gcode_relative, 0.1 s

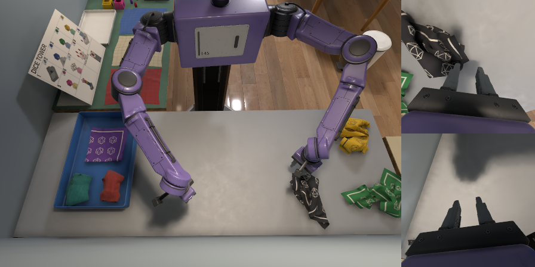R 647 -183 918, 2 6 -100, -75 -65 -5, 37. L 573 307 854, 8 4 -100, -84 -54 -9, 38. Base. Camera 786 -124 1757, -42 2 -91, 8 100 -1

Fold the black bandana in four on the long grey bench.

T2 G91 G1 X-1.3 Y-1.0 Z-6.0 A0.0 B-0.1 C-0.3 S38.5
